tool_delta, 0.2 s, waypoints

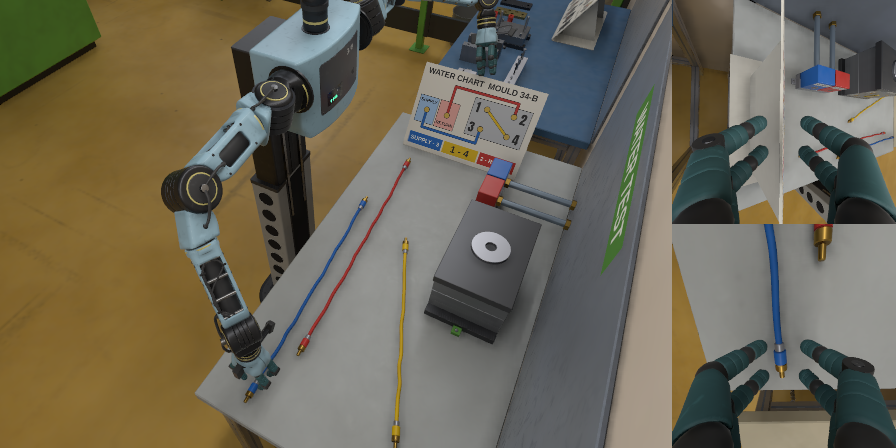R -206 1098 443, 0 100 0, 87 0 -49, 33, tips 19 -25 131, 19 25 131, -19 25 131, -19 -25 131. L 497 877 1394, 9 82 -57, -42 -49 -77, 34, tips 19 25 131, 19 -25 131, -19 -25 131, -19 24 131. Base. Camera 1981, -1 77 64, 100 1 0

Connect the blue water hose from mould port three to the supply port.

R500500500500500500501t500500500i500500500m500500500r500500500 L503507493501499502499t500500500i500500500m500499500r500500500 B500500500
